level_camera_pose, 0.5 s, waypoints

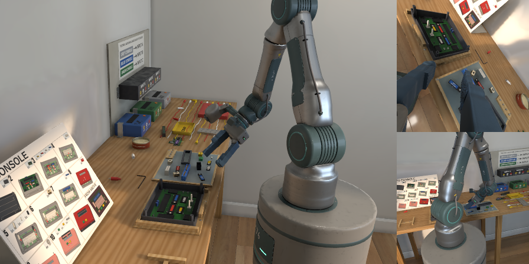R 55 556 1283, -70 65 -30, -57 -26 78, 56. Base. Camera 660, 1 35 94, 100 -4 0
R514639571430565470443474578056 B500500500

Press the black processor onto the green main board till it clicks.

R507651578421559485475491597056
